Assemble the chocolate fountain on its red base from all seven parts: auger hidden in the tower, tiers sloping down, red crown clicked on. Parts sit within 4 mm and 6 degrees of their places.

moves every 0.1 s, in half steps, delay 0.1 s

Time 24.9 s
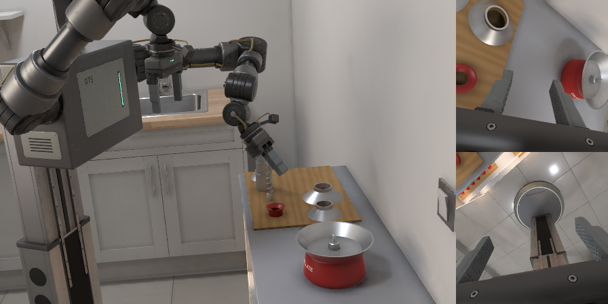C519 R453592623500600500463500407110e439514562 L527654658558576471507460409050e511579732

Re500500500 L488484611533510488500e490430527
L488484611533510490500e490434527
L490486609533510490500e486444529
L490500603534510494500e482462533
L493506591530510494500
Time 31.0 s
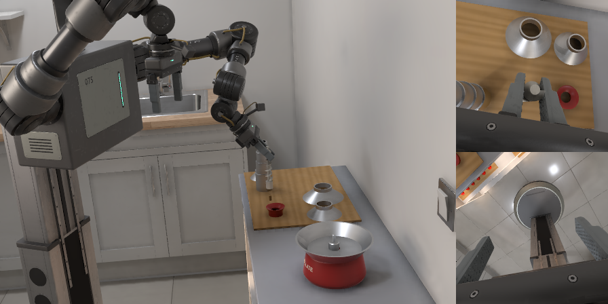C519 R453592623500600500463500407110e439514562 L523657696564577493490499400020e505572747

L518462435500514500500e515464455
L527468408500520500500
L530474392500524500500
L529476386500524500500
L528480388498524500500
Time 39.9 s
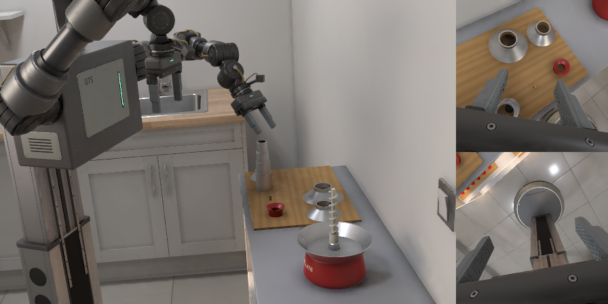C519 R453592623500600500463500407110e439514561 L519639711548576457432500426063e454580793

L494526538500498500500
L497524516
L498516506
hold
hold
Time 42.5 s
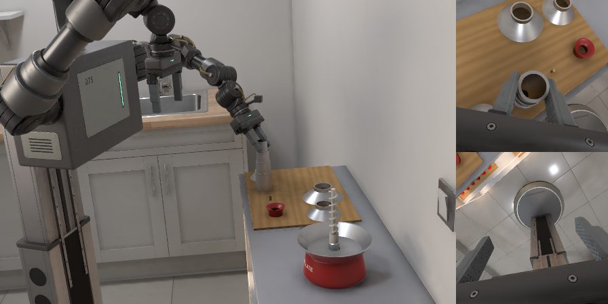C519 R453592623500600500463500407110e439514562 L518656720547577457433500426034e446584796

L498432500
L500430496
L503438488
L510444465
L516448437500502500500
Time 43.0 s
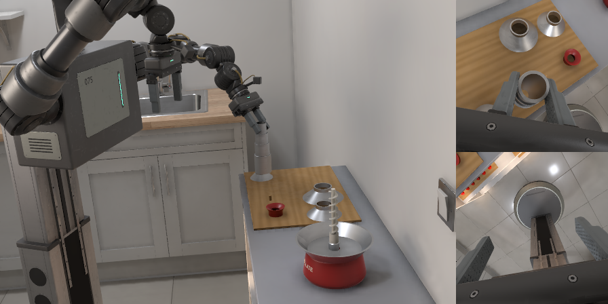C519 R453592623500600500463500407110e439514562 L518641719547577457433500425034e445583796

L523452413500504500500
L526458400500506500500
L526460396
L524462394500504498500e606446430
L524464396500506498500e599444420
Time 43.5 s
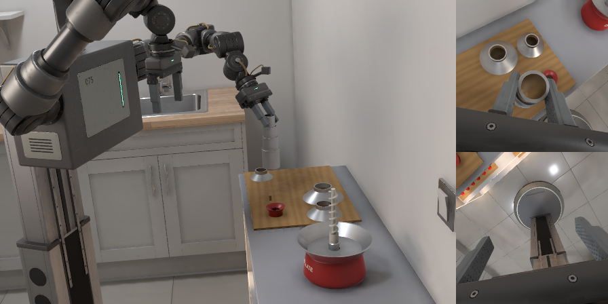C519 R453592623500600500463500407110e439514562 L524630694546577456431500428034e470574785

L524464398
L522466395498504500500
L526466394498504500500
L526466396500506500500
L524464398
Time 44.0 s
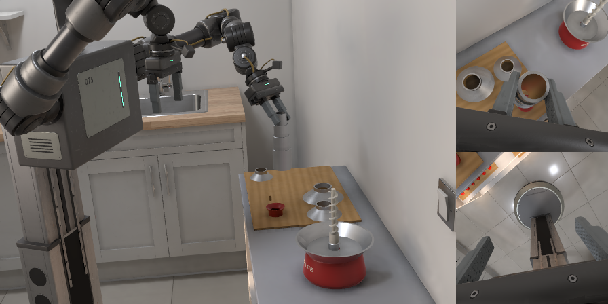C519 R453592623500600500463500407110e439514562 L532620664544577453427500431034e497559757

L524464396500504500500e546458401
L524464396500506500500e538462400
L524466396e531466406
L524466396498504498500
L524466398500504498500
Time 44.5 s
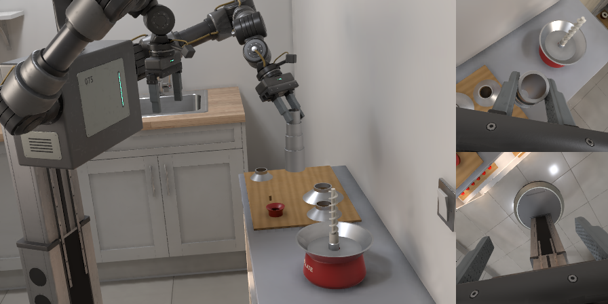C519 R453592622500600500463500407110e439514562 L538611636542577452425500434034e507549730

L524464398500504500500
L524464396500504500500
L524464396500506498500
L524468398
L524470398498504498500
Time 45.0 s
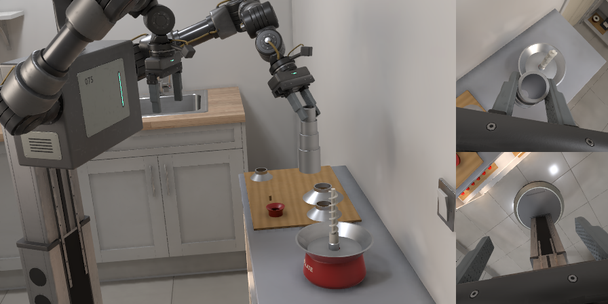C519 R453592623500600500463500407110e439514562 L545602608540577450422500438034e509544702

L524476402498504500500e486488403
L524480402500504500500
L523488413500502498500
L518498425498502498500
L515506445
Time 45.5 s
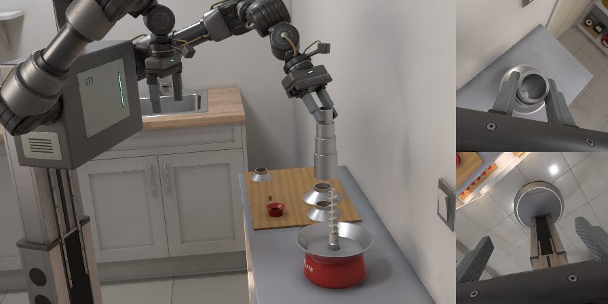C519 R453592622500600500463500407110e439514562 L551598583538577449420500440034e504544677

L512510465
L507508482
hold
hold
hold
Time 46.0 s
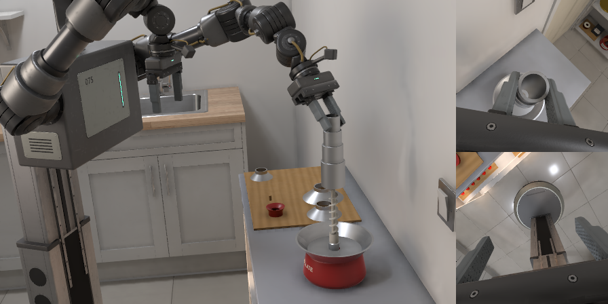C519 R453592623500600500463500407110e439514562 L553600578538577448420500440034e503546671

hold
L498508500502502500500
L498518500
L498524500
L498528502
L500540502
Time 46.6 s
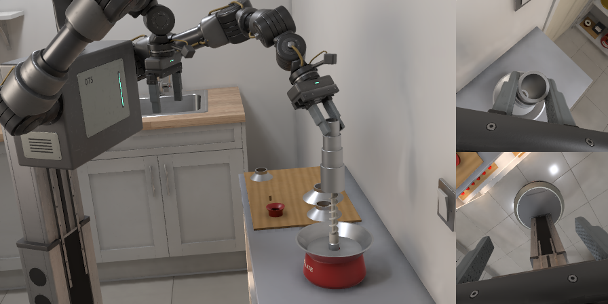C519 R453592622500600500463500407110e439514562 L552604577538577449419500441034e504549671

L500552502
L500566500
L500576500
L500578500
L498576502
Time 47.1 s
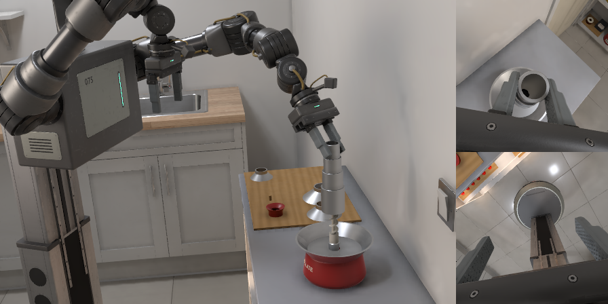C519 R453592623500600500463500407110e439514562 L552619578538577449419500441034e506557671

L498566502
L498556500
L498538500
L498526500
L498516500
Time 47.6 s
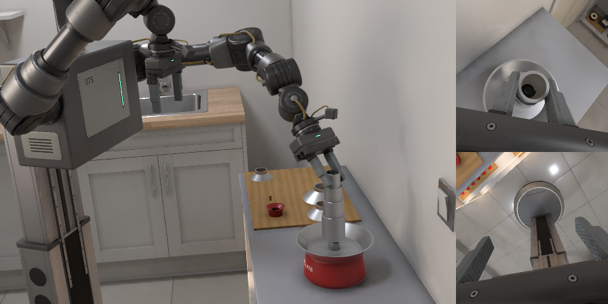C519 R453592622500600500463500407110e439514562 L552636578538577449419500441034e508568671

L498514500
L500514500
L500518502
L500518500
L500514500
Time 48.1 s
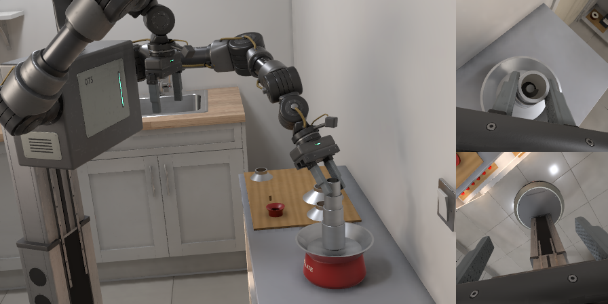C519 R453592622500600500463500407110e439514562 L552641578538577449419500441034e508572670

hold
hold
hold
L498500502500500500517
hold
L500500500
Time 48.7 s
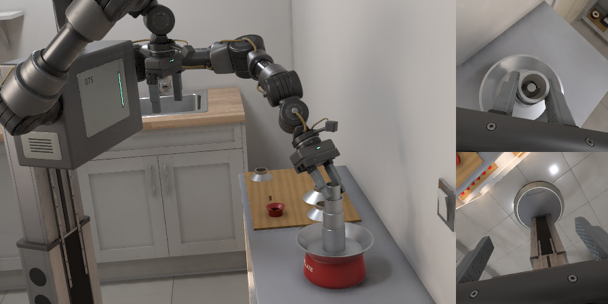C519 R453592622500600500463500407110e439514562 L552643578538577449419500441038e508572671

hold
hold
hold
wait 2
L489490515500500500535
L480478531
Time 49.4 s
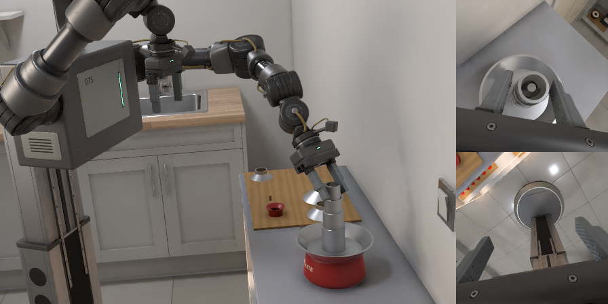C519 R453592623500600500463500407110e439514562 L552643578538577449419500441051e508572670

L475472556500498500500
L473476578500494500500e519470579
L482488597500492500500e517474591
L494502607500490500500
L504516608500488502500
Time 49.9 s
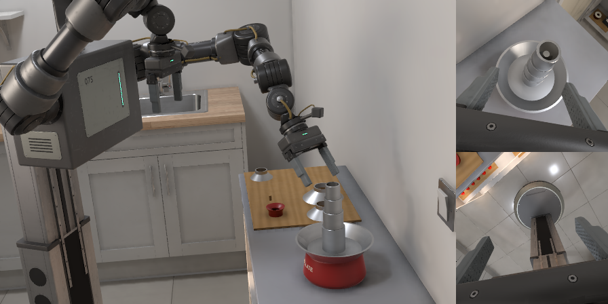C519 R453592623500600500463500407110e439514561 L547637594540577450421501438086e512566688

L510524608500486502500
L516530607500486500500
L518534605500486500500
L518534605500486500500e495516582
L518534603500486500500e491512579
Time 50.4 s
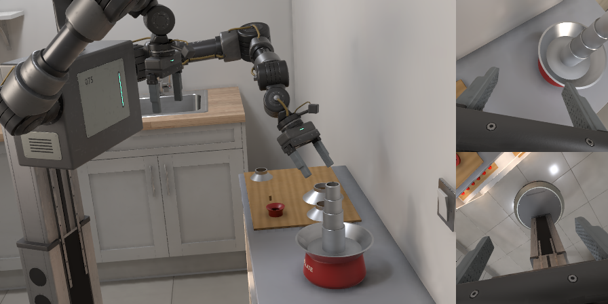C519 R453592622500600500463500407110e439514561 L550644623546577455430500429086e514569713

L520534603500486500500
L520534603500486500500
L520534603500484500500
L520534603500484500500
L520534605500486500500
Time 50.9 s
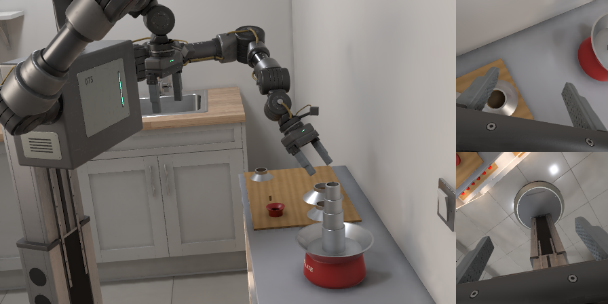C519 R453592623500600500463500407110e439514561 L555653650551577461440500420086e510574735

L518534603500486500500e470516570
L518534599500486500500e470514562
L518536597500486500500e467518556
L517540593500486500500e469520554
L517542587500488500500e472518542
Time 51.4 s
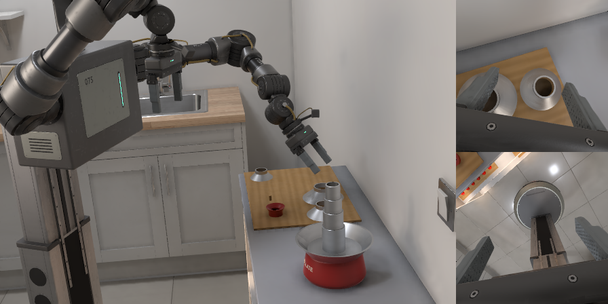C519 R453592623500600500463500407110e439514562 L560662678556577468451500413086e502579753

L512544569500490500500
L509542554
L506534532500496498500
L503524512
L500512502
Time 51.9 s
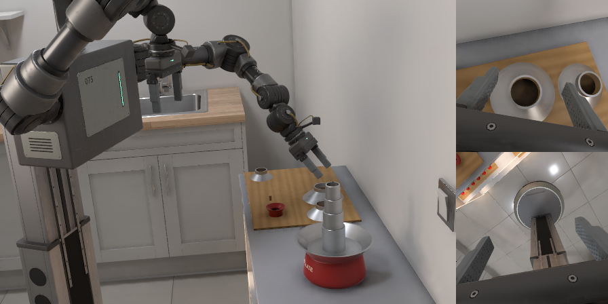C519 R453592623500600500463500407110e439514562 L563673695558577473458500409086e496585760

hold
hold
hold
L500514498
L500530498
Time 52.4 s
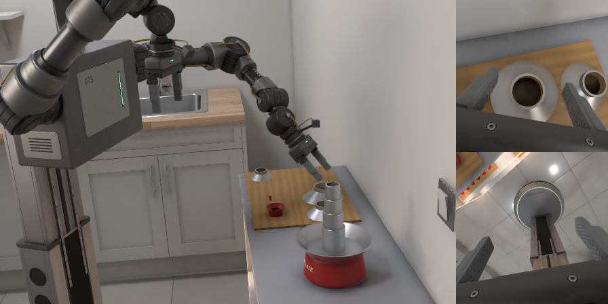C519 R453592623500600500463500407110e439514562 L563675695559576473458500409086e496586760

L500542498502498502500
L500544500
L498536500500500500500
L498524502
L498512502
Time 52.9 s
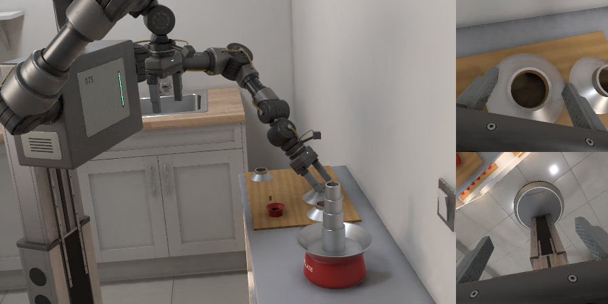C519 R453592623500600500463500407110e439514562 L563686695558577474459500409086e498592757

hold
hold
L500500498
hold
hold
L498500500500500500460
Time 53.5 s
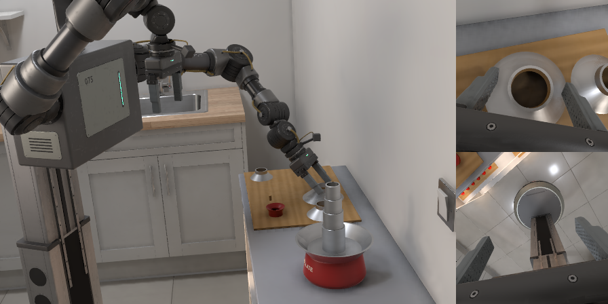C519 R453592623500600500463500407110e439514562 L563686695558577474459500409086e498592756

hold
hold
hold
hold
hold
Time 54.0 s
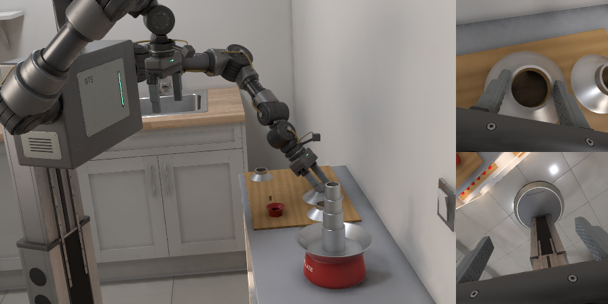C519 R453592623500600500463500407110e439514562 L563686695558577474459500409057e498592756

L500490500
L500474498
L499454486500502500500
L498438464500504500500
L495432442500508500500e517462481
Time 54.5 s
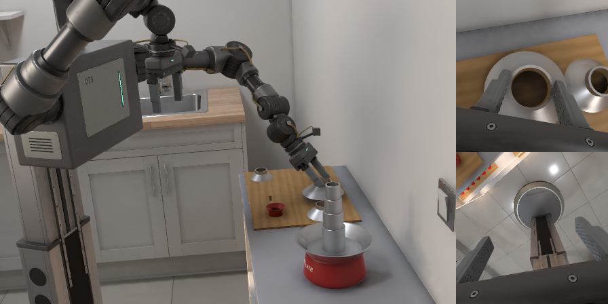C519 R453592623500600500463500407110e439514562 L563680693558577473458500409057e498589758

L493432422500510500500
L493432412500512500500
L491434408500512500500
L491436408500512500500
L493438408500512500500
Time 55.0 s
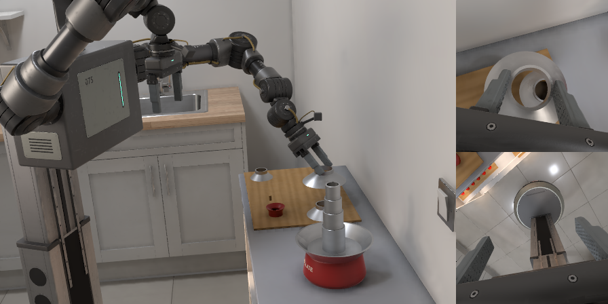C519 R453592622500600500463500407110e439514562 L561662672555577467449500414057e503580750

L493438408500512500500e528464438
L491440408500512500500e524462436
L490438406500512500500e522462433
L491438406500512500500e518458431
L491440408500512500500
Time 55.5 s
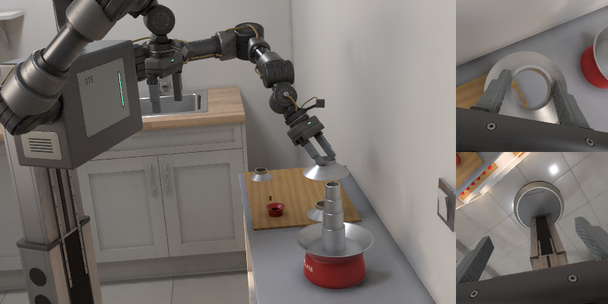C519 R453592623500600500463500407110e439514562 L559645647551577461440500420057e510571733

L491440408500512500500
L491442408500512500500
L490442406500514500500
L490446404500514500500
L490448402500512498500
